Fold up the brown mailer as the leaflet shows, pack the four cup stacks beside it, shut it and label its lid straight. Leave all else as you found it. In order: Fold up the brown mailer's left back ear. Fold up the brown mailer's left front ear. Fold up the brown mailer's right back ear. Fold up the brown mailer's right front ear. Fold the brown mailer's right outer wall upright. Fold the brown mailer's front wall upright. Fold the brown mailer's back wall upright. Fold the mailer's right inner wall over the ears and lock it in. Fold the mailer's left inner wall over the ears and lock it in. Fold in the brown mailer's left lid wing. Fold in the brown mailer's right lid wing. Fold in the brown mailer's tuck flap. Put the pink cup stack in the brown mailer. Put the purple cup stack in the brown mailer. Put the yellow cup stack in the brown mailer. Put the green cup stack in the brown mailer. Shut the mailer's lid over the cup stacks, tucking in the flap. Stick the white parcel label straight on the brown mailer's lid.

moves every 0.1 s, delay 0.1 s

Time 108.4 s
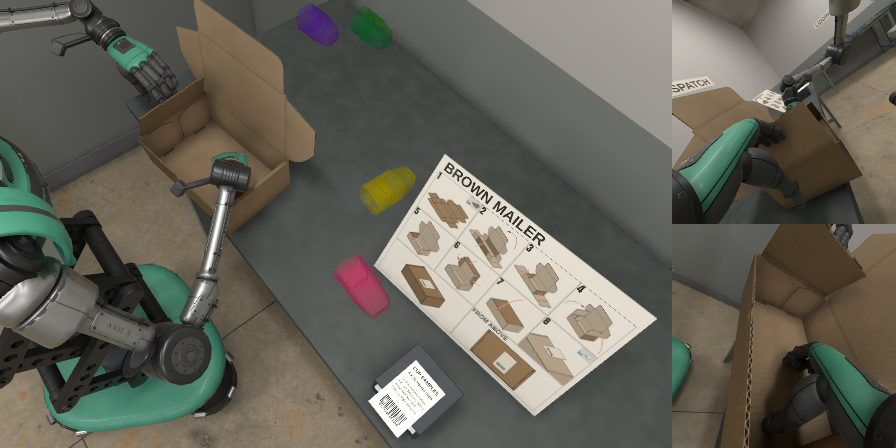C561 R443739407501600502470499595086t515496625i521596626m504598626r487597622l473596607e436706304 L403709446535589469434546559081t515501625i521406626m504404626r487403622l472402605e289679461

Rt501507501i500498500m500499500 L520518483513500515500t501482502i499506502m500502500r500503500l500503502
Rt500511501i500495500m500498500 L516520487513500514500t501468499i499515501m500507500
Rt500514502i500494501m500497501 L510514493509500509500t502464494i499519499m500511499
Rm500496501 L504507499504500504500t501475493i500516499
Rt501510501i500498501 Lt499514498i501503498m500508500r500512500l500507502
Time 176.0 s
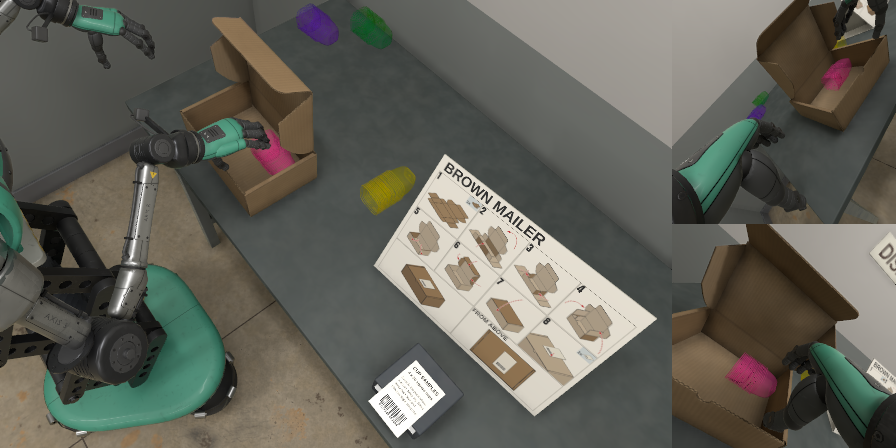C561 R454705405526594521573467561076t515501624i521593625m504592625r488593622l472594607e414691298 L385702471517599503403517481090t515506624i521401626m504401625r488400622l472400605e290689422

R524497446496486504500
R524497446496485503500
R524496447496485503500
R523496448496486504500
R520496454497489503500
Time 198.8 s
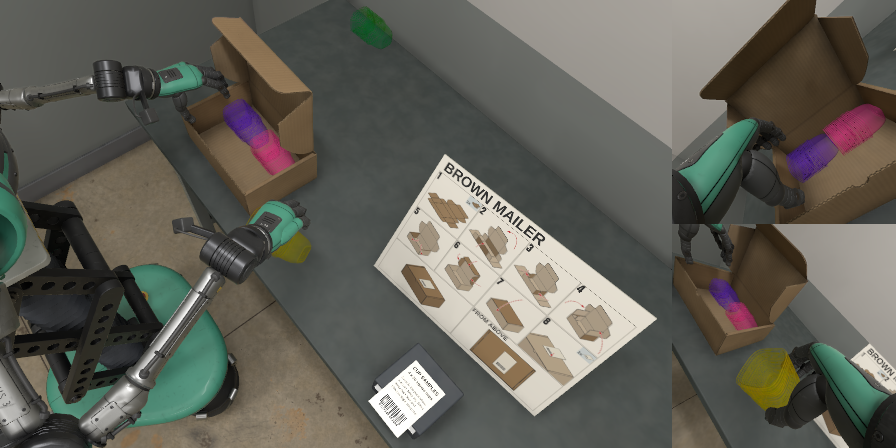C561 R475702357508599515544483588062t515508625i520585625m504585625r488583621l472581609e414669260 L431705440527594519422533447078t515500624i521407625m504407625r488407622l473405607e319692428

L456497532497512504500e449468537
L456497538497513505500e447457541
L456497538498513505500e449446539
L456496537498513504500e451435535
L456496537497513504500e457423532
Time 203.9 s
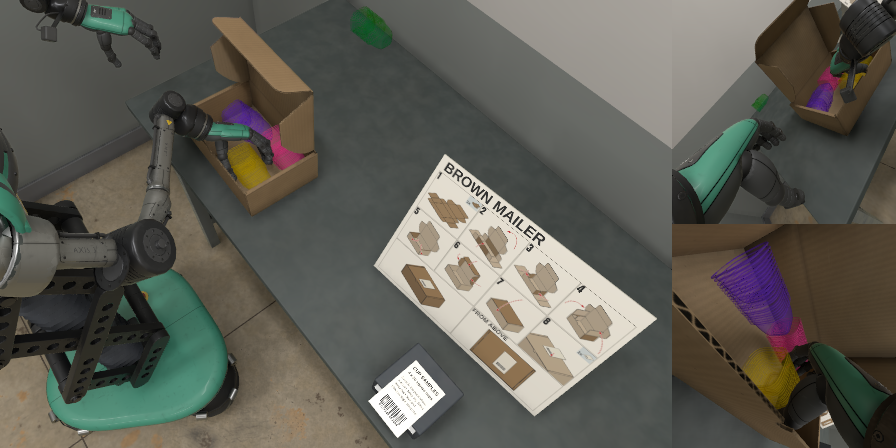C561 R455732416534582454581500559071t516504625i521590625m504588626r487589622l472587609e421684339 L390702471517598503403518484078t515500624i521407625m504407625r488407622l473405607e276644454

Rm501508499
hold
R500499500t500494499m500508499
R500495500
R500489500t500493499m500508500
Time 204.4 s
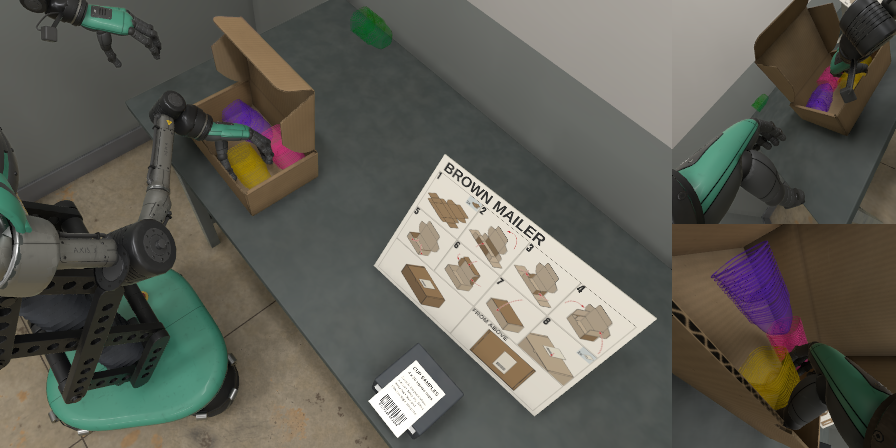C561 R455732416534582454581500559071t516504625i521590625m504590625r487589622l472587609e421684339 L390702471517598503403517484078t515500624i521407625m504407625r488407622l473405607e276644454

R500477500
R500466500t500493499
R500461500t500493499
R499461499t499497499i500501500m500499500r500501500l500501500
R496460494t499503500m500495500r500502500l500504499
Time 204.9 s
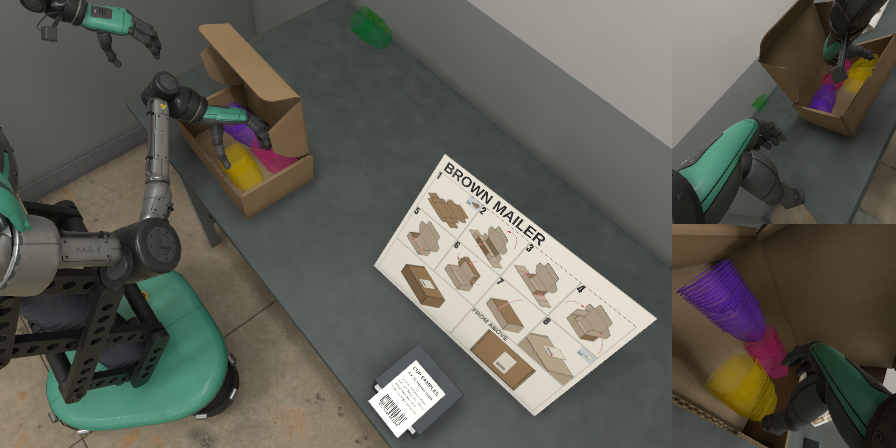C561 R455717416534582454581500559082t516497624i521590625m504598625r487589622l472587609e423683339 L390702471517598503403518484078t515500624i521407625m504407625r488407622l473405607e276644454

R494458487501499501500t499505500m500494500l500505499e512496493
R501461474505495504500t499505501r500502499
R511466462508491506500
R518471453510490508500l500501500
R520473451511489508500
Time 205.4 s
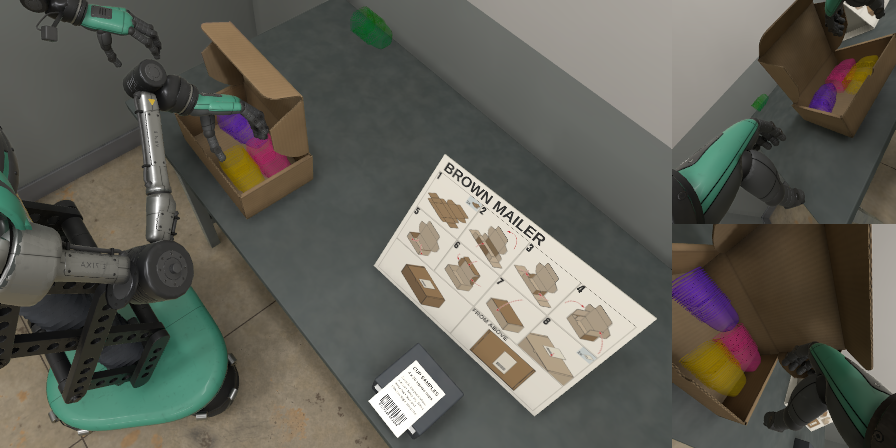C561 R456697405532588465575499566074t515502624i521591625m504592625r487592621l472593608e430683329 L390702471517598503403518484078t515500624i521407625m504407625r488407622l473405607e276645454

R520479451512489508500
R520487452512489509500
R520497452512489509500
R521505452512489508500
R521514451512489508500
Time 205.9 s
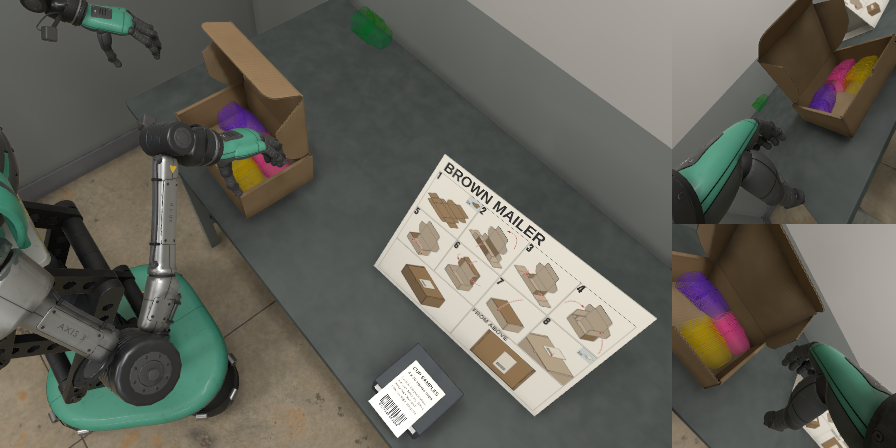C561 R465691380523597491560493580074t515503625i521591625m504592625r487592621l472593608e431680292 L390702471517598503403518484078t515500624i521407625m504407625r488407622l473405607e276645454

R521520451512489509500
R520525451512489509500
R519524454512490508500e470474458
R513515471508494504500
R506505489
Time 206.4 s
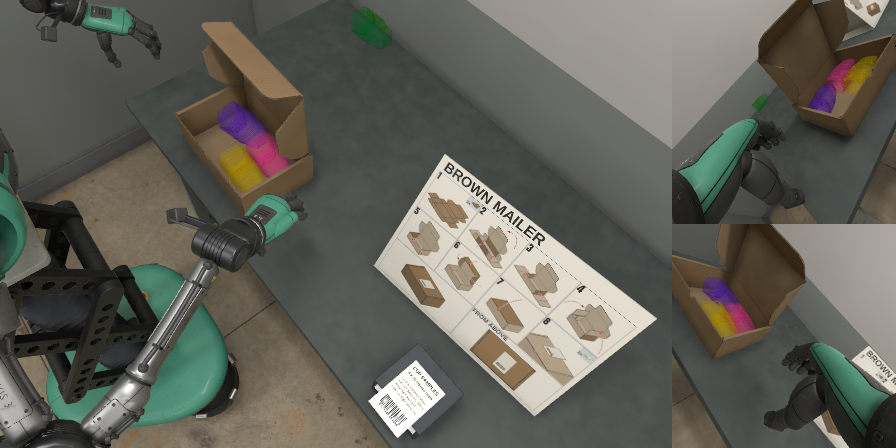C561 R475702357508599515545483588074t515503625i521591625m504592625r487592621l472593608e417665258 L390702470517598503403518484078t515500624i521407625m504407625r488407622l473405607e276645454

hold
hold
hold
hold
hold
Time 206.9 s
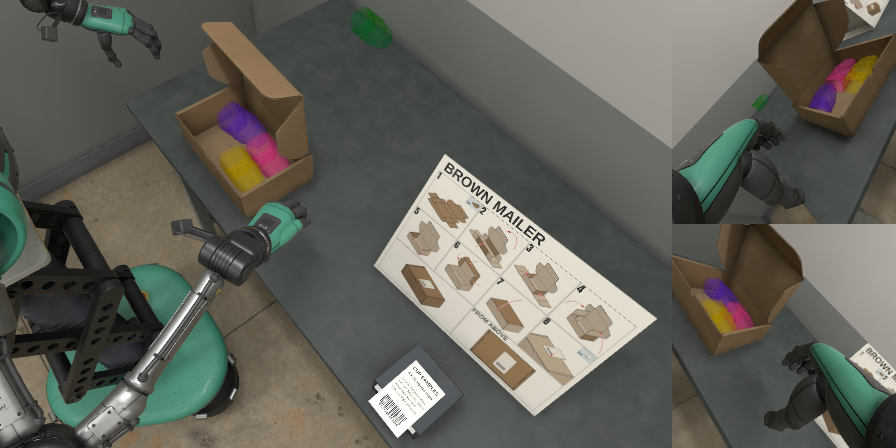C561 R475702356508598516544482588074t515503625i521591625m504591625r487592621l472593608e415664257 L390702471517598503403517484078t515500624i521407625m504407625r488407622l473405607e276645454

R499500500
R499500500
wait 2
Le499508496
Le499523489
Le500534483
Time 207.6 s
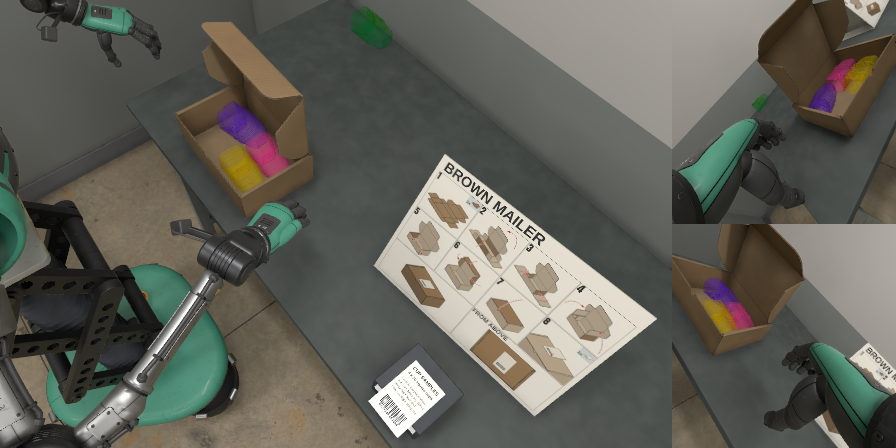C561 R475702356508598516544482588074t515503625i521591625m504591625r487592621l472593608e415664257 L390702471517598503403517484078t515500624i521407625m504407625r488407622l473405607e276646453

L500500499499500500500e503539479
Le506540477
L500500499e510540475
L501501499e513539474
L501500499e516537474
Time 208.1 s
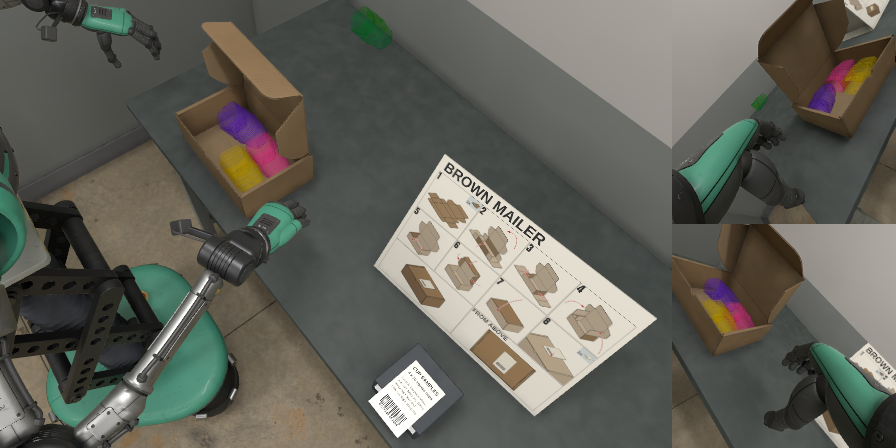C561 R475702356508598516544482588074t515503625i521591625m504591625r487592621l472593608e415664257 L390702471517598503403517483078t515500624i521407625m504407625r488407622l473405607e278665442

L500500499e519535473
L500500499e522533473
L501500499500501500500e526531473
Le524525477
hold
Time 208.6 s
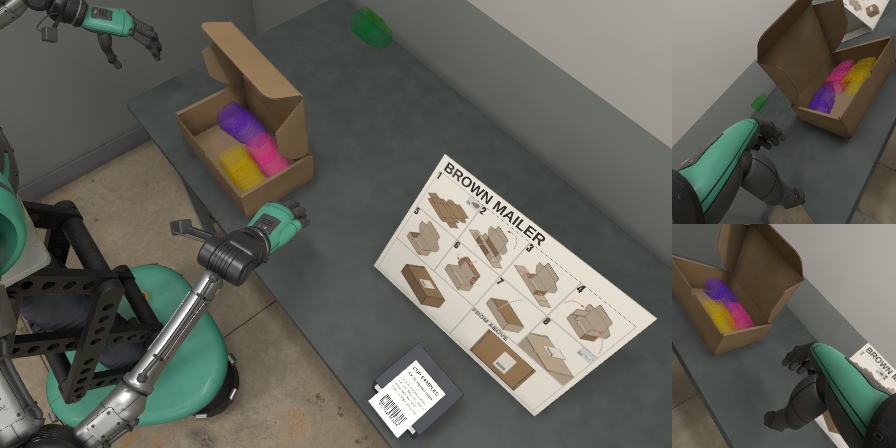C561 R475702356508598516544482588074t515503625i521591625m504591625r487592621l472593608e415664257 L390702471517598503403518484078t515500624i521407625m504407625r488407622l473405607e288683428

hold
hold
hold
Re497505503
Re490518509
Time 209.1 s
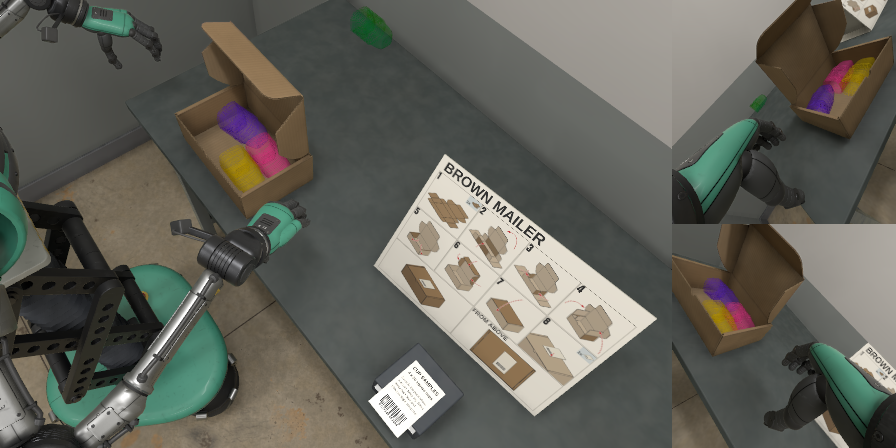C561 R475702356508598516544482588074t515503625i521591625m504591625r487592621l472593608e415664257 L390702471517598503403517484078t515500624i521407625m504407625r488407622l473405607e291686425

Re485528516
Re483532521
Re483530524 L500499500
Re483528526
R500500500e483526528
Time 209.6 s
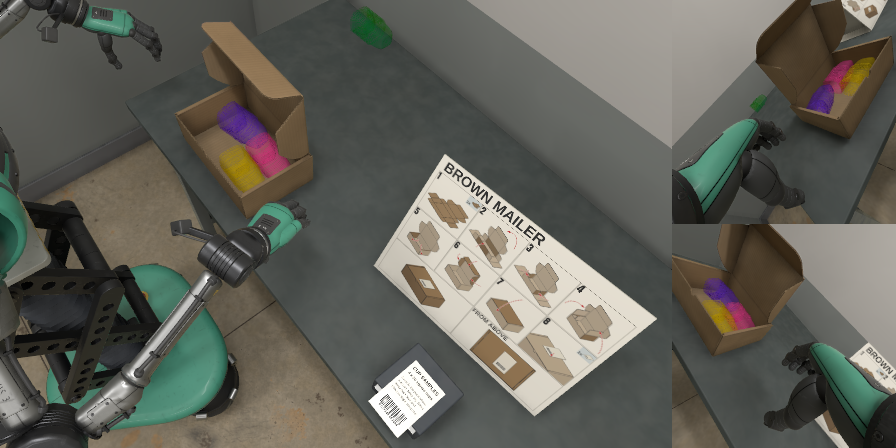C561 R475702356508598516544482588074t515503625i521591625m504591625r487592621l472593608e408677265 L390702471517598503403517484078t515500624i521407625m504407625r488407622l473405607e291686425

R499500501e487521524
Re494511513
R500500500
hold
hold
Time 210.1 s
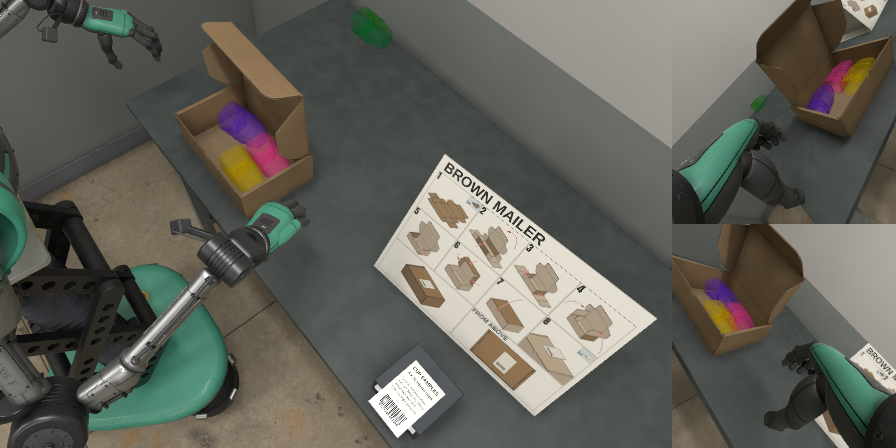C561 R475702356508598516544482588074t515503625i521591625m504591625r487592621l472593608e403685274 L390702471517598503403517484078t515500624i521407625m504407625r488407622l473405607e291686425

hold
Lt504498501i500498500m500499500
Lt529481500i501485496m500491500r499496500
Lt552455489i503470489m500475498r498485498l498495498
Lt553431470i504458478m500452486r496465489l493485491
Lt523421455i504466477m500456483r496459482l490479486
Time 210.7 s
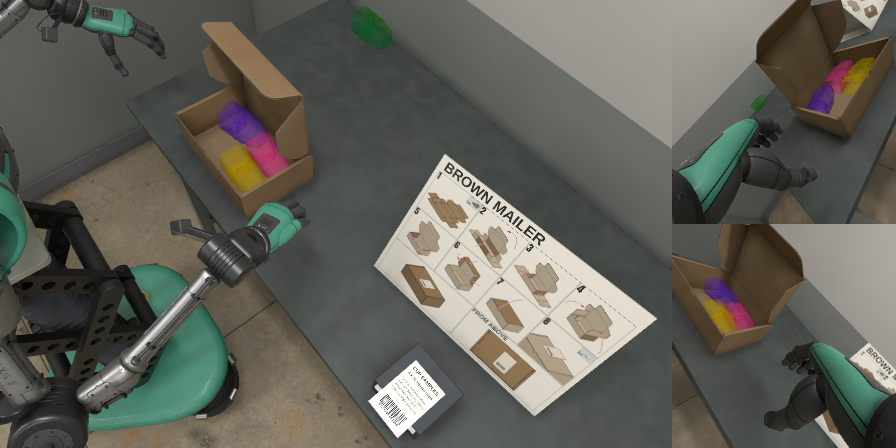C561 R475702356508598515544482588074t515503625i521591625m504591625r487592621l472593608e403685274 L390702471517598503403517484071t555474622i523386619m504391625r487398621l472403606e291686425

Lt494436459i503480483m500466480l489475478
Lt483462474m500487490r498485489l493482483
Lt485483489i501496496m500492493r499491492l497492491
Lt491495498r499493493l499498497
L504501492499497502500t495498500l500500499
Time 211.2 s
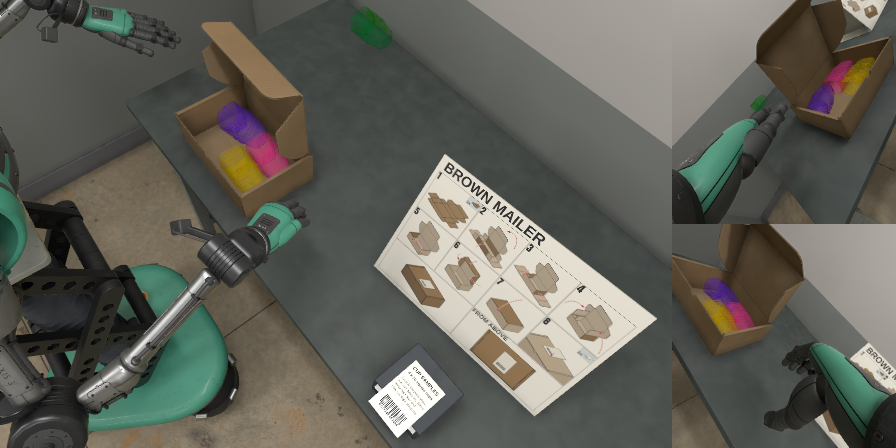C561 R475702356508598515544482588074t515503625i521591625m504591625r487592621l472593608e403685274 L390702471517598503403517484030t559397574i527357598m504348603r483358600l461378586e291686425

L513502475497492507500t499500500e513507495
L521503461495487510500
L524503456494485511500t501500500
R500500500500500501500 L524503456495485511500t499500500
R500500500 L524503457495485511500
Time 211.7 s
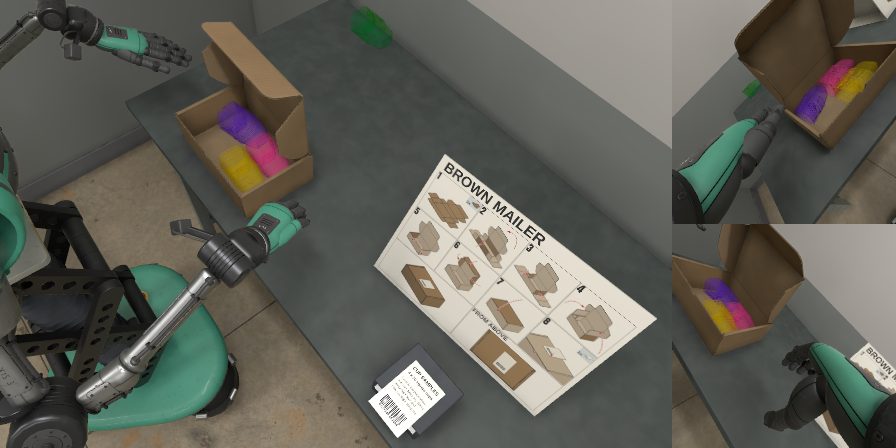C561 R475702356508598515544482588074t515503625i521591625m504591625r487592621l472593608e402685274 L397704455503600497406502465030t557397574i527357597m504346602r482355597l460377585e299690423

L524503458495485511500
L523504457494485511500
R500499500 L523503457494486511500
L523503457494486511500e544502496
L521506461495487510500e537497508
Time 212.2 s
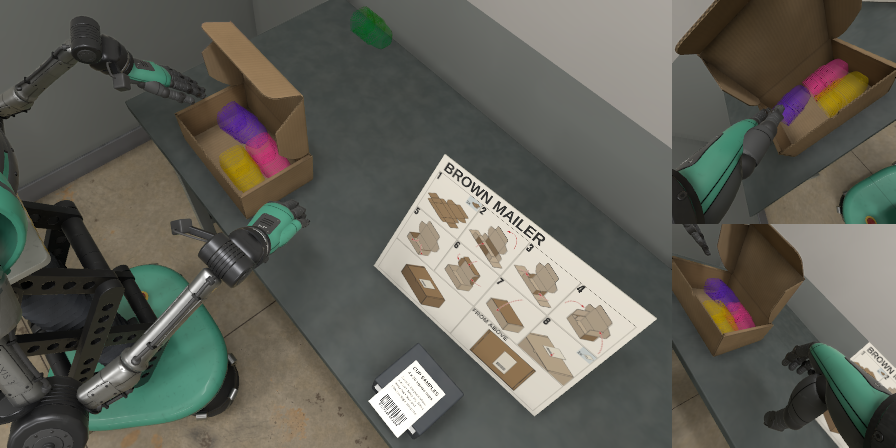C561 R475702356508599515544483588074t515503625i521591625m504591625r487592621l472593608e403685274 L409706432486598485421480442030t555396574i527357597m504346602r482355597l460377585e321695419

L517512471496489508500e526494513
L512519483498493505500e513495510
L507525494499497502500e500498504
L504530500e492501500
L503532502499500500500
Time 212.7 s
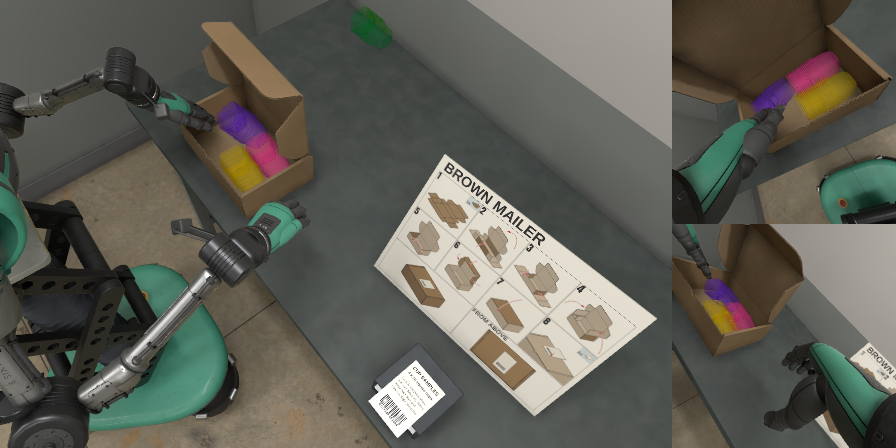C561 R475702356508599515544483588074t515503625i521591625m504591625r487592621l472593608e403685274 L416715421478595479433469433030t555396574i527357597m504346602r482355597l460377585e332694423

L503531503
L503528504
L504523504
L505517504
L506511504
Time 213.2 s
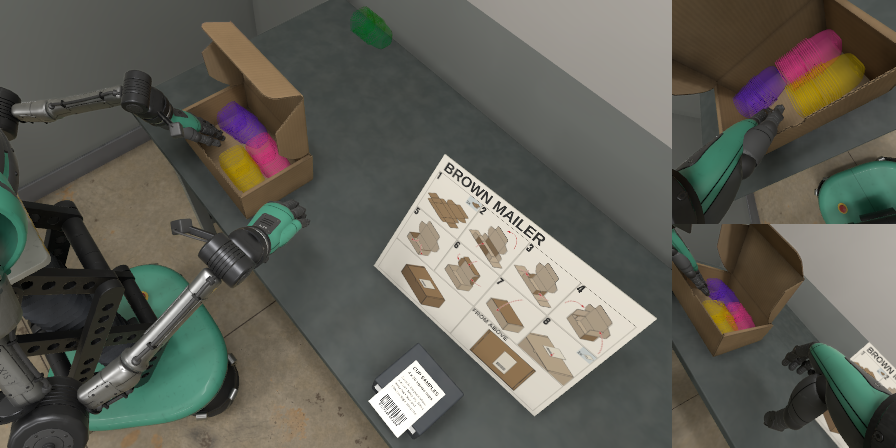C561 R475702356508599515544483588074t515503625i521591625m504591625r487592621l472593608e403685274 L418729422477595478433468433030t555396574i527357597m504346602r482355597l460377585e329694422

L506505505
L507500505
L507499505
L507499506
L508500506
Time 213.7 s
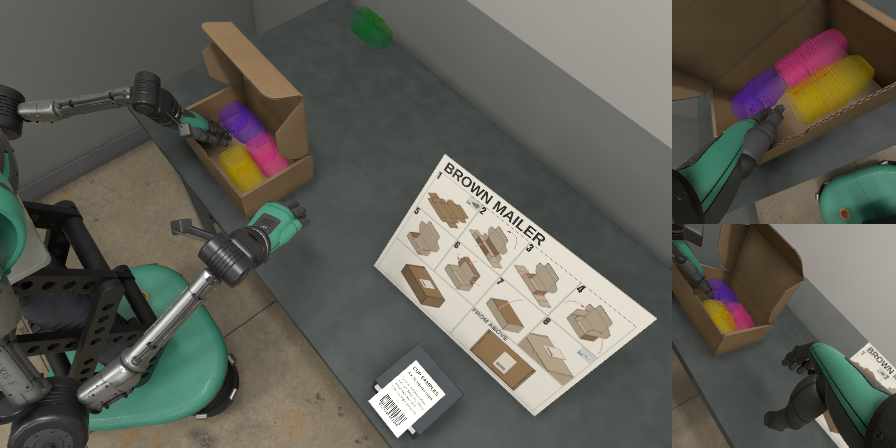C561 R475702356508599515544483588074t515503625i521591625m504591625r487592621l472593608e403685274 L421731425478595478433469433030t555396574i527357597m504347602r482355597l460377585e331694422

L508499505
L506500505
L504499504
hold
L497498498
